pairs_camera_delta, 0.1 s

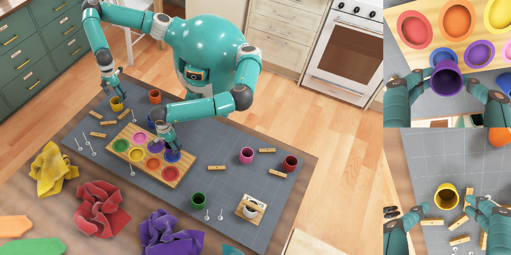R -368 -151 1510, -1 61 79, 86 41 -31, 65, tips 0 -42 146, 12 40 147, -12 40 147. L -89 74 1342, 12 51 85, -69 -57 44, 48, tips 0 33 145, 12 -31 146, -12 -32 146. Base. Camera 1207, 1 -61 -79

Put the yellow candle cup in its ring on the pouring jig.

R: position x=+0 y=+0 z=+0 rotation rx=+0.0 ry=+0.0 rz=+0.0 grip=+1 thumb thumb_x=+0 thumb_y=+0 thumb_z=+0 index index_x=+0 index_y=+0 index_z=+0 middle middle_x=+0 middle_y=+0 middle_z=+0 | L: position x=-49 y=-15 z=+12 rotation rx=+0.5 ry=+0.6 rz=-0.5 grip=-15 thumb thumb_x=+0 thumb_y=-15 thumb_z=-4 index index_x=+0 index_y=+13 index_z=-3 middle middle_x=+0 middle_y=+13 middle_z=-3 | base forward=+0 left=+0 turn_left=+0.0
